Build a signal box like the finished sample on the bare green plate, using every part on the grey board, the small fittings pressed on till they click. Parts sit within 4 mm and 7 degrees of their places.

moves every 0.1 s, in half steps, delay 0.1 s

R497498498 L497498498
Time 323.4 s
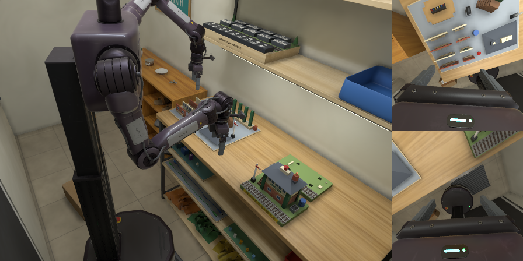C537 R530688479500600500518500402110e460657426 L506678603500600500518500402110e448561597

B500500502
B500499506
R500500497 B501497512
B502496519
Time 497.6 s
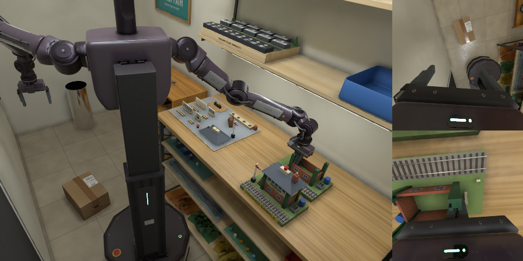C537 R631726495499600500441500581012e552644518 L299696559500600500595500530110e313578503

hold
R500494497
R500478497
R499464499
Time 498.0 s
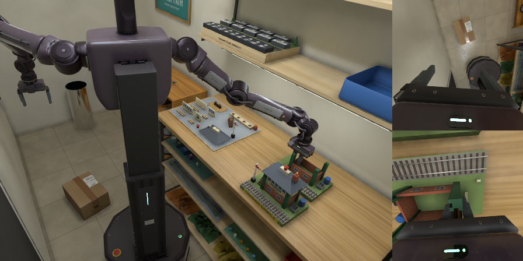C537 R631724495499600499441500581019e551645519 L299696559500600500595500530110e313578503

R493460504
R484466512
R469480531501498501500
R455490552501494501500
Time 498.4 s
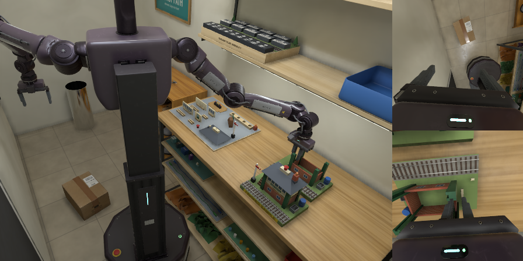C537 R627717500499600500440500580019e547651521 L299696559500600500595500530110e313578503

R445496570500482500500
R438496584500470500500
R437498591501464501500
R439498591501462501500
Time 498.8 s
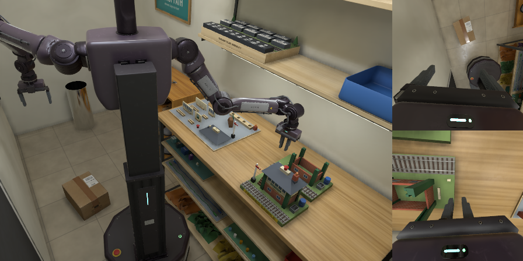C537 R615716517500600499426501567019e533663522 L299696560500600500595500530110e313578503

R439498591501462501500
R439498591501462501500
R441498589501462501500
R441496589501464501500
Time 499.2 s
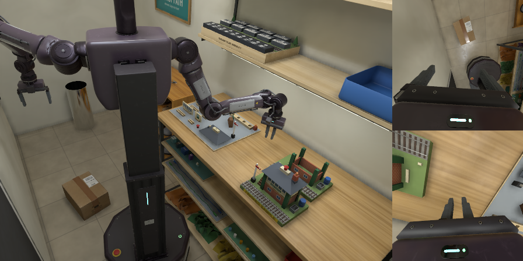C537 R602715537500600500410500543019e522669521 L299696559500600500595500530110e313578502

R440496588501466501500
R438498586501466501500
R435498584501468501500
R433496583500470500500
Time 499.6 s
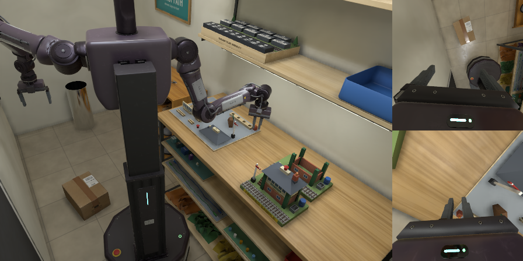C537 R588715557500600500402500519019e515672519 L299696559500600500595500530110e313578502

R431496582500472500500
R431496579501476501500
R435496571501486501500
R441498563501494501500
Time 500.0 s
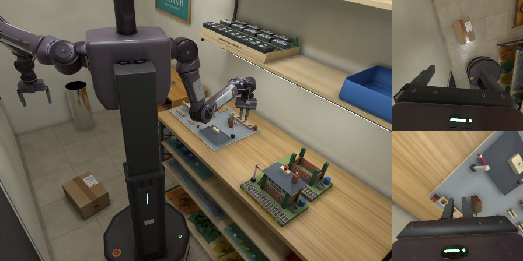C537 R571714577500600500400500501019e513672519 L299696559500600500595500530110e313578502

R453498546
R467498533
R481498518
R491498508
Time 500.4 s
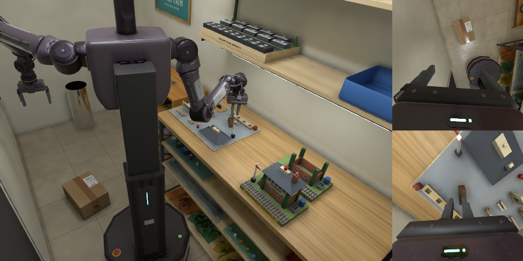C537 R564714583500600500400500501019e513672520 L299696559500600500595500530110e313578502

R497500503
hold
hold
hold
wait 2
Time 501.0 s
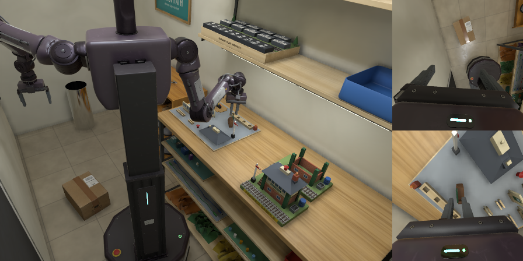C537 R564714584500600500400500501019e513673520 L299696559500600500595500530110e313578502

R503500500
hold
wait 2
R500510497499498499500
R500520497
